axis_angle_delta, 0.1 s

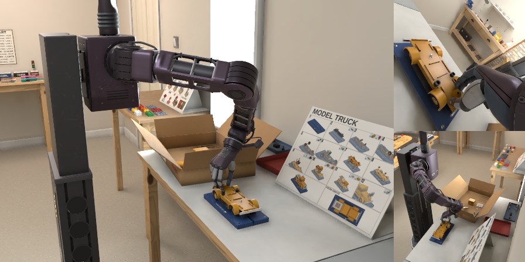R 336 -229 56, 0 0 -100, -94 -35 0, 25, tips 13 21 104, 20 58 105, 5 58 106, -8 34 56, -18 33 50. Base. Camera -217 -1262 575, 39 88 -28, 91 -41 -1

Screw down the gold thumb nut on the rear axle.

position: -0.1 0.0 0.0; rotation: 0.06 0.07 -1.00 0.5; gripper: 2.0; thumb: 0.0 0.4 0.1; index: 0.0 -0.6 0.0; middle: 0.0 -0.6 0.0; ring: 0.0 0.0 -0.1; little: 0.0 0.0 0.0
base: 0.0 0.0 0.0
